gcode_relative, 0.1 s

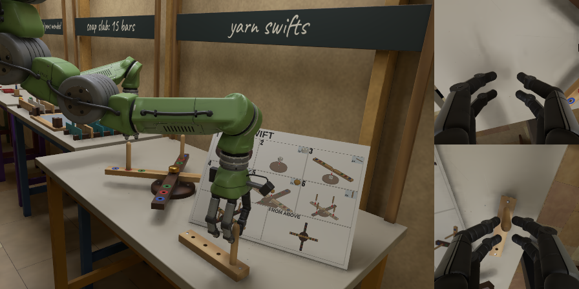R 427 -489 94, 0 0 -100, -89 -45 0, 19, tips 18 -18 146, 18 17 147, -18 17 147, -18 -17 147. L 453 245 126, 0 0 -100, -14 -99 0, 34, tips 18 25 147, 18 -25 146, -18 -25 147, -18 25 146. Base. Camera 43 -1011 470, 53 81 -27, 85 -53 7

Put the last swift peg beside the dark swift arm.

T1 G91 G1 X0.0 Y0.0 Z0.0 A0.0 B0.0 C0.0 S10.6
T1 M100 (thumb) 0.0 1.2 0.0
T1 M100 (index) 0.0 -1.4 0.0
T1 M100 (middle) 0.0 -1.4 0.0
T1 M100 (ring) 0.0 1.4 0.0
T2 G91 G1 X0.0 Y0.0 Z0.0 A0.0 B0.0 C0.0 S33.8
